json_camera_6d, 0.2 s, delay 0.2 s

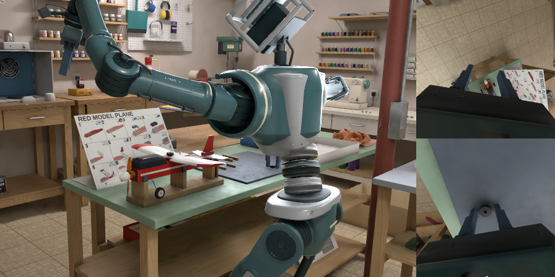R 290 119 1969, -1 98 19, -77 -13 62, 39. L -397 -196 1216, -34 89 32, -17 -39 91, 55. Base. Camera 517, 2 -98 -19
{"right": {"position": [0.290, 0.119, 1.969], "rotation": [-0.636, 0.138, -0.759, -0.772, -0.132, 0.622], "gripper": 0.039}, "left": {"position": [-0.397, -0.196, 1.216], "rotation": [-0.927, -0.253, -0.278, -0.166, -0.388, 0.906], "gripper": 0.055}, "base": [0.000, 0.000, 0.000]}

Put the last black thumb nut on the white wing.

{"right": {"position": [0.290, 0.118, 1.969], "rotation": [-0.636, 0.138, -0.759, -0.772, -0.132, 0.622], "gripper": 0.000}, "left": {"position": [-0.397, -0.196, 1.216], "rotation": [-0.927, -0.253, -0.278, -0.167, -0.388, 0.906], "gripper": 0.055}, "base": [0.000, 0.000, 0.000]}
